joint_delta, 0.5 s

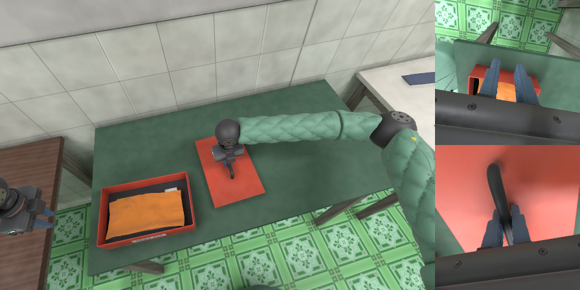R joints 81 29 -89 106 82 -89 76, 702 10 29, 0 0 -100, 3 -100 0, 13. L joints 99 87 -93 115 -87 95 -65, 592 584 172, 0 0 -100, 100 -5 0, 22. Torso joints 558. Base. Camera 305 137 801, 53 -12 -84, -26 -97 -3

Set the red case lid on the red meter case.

R544452533503549456453487 L498501498500498496500500 T503 B500500500
